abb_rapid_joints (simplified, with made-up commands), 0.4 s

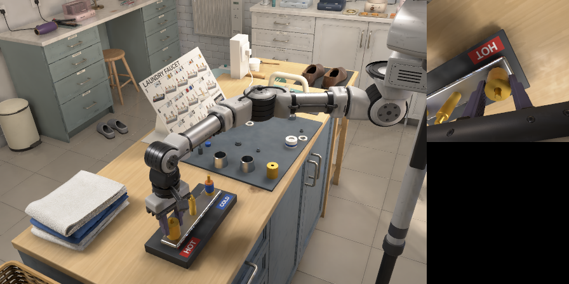R joints -25 93 -92 58 -86 90 -85, 632 535 91, 0 -1 -100, 21 98 -1, 37. Torso joints 676. Base. Camera 106 1108 838, 46 -70 -54, -85 -52 -5
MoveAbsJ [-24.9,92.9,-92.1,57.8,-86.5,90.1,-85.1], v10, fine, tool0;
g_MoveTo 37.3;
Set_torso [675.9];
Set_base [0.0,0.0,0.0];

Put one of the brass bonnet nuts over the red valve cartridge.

MoveAbsJ [-25.3,93.2,-92.9,57.2,-85.8,90.0,-51.0], v10, fine, tool0;
g_MoveTo 0.6;
Set_base [-0.1,0.0,0.0];
